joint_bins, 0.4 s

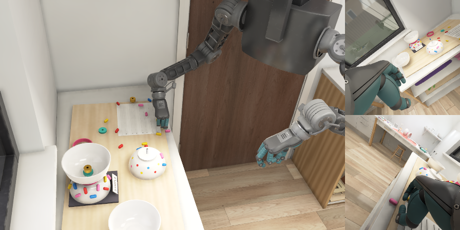R joints -23 22 15 109 59 -70 -62, 359 -336 29, 2 1 -100, 64 77 2, 5, tips 17 32 104, 18 61 105, 6 44 73, -10 40 64. L joints 32 51 -22 115 66 -79 -2, 518 242 313, 0 0 -100, -77 64 0, 40, tips 15 -19 125, 23 -74 125, 6 -74 125, -10 -40 66. Torso joints 458. Base. Camera 1408 492 1183, -62 -46 -63, -62 78 4

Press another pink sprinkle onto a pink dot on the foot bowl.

128 128 128 128 128 129 128 28 128 125 130 127 132 130 128 128 129 128 128 129 128 128 128 128 128 128 128 106 128 128 128 128 128 128 128 128 128 128 128 128 128 128 128 128
